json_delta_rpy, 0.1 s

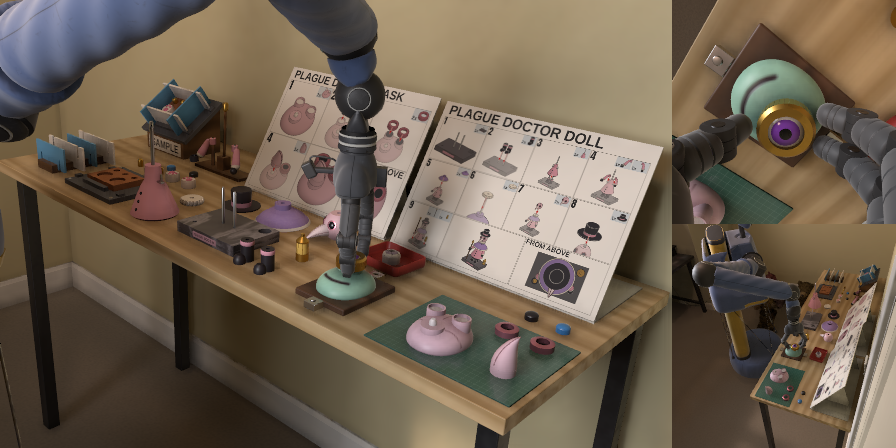R 184 -760 68, -1 0 -100, 100 -5 -1, 53, tips 0 -38 177, 15 37 178, -15 37 178. Base. Camera -953 -822 559, 93 7 -36, 10 -99 5

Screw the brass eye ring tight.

{"arm": {"position": {"x": -0.1, "y": -0.3, "z": 0.4}, "rotation": {"roll": 0.1, "pitch": 0.0, "yaw": 10.1}}}
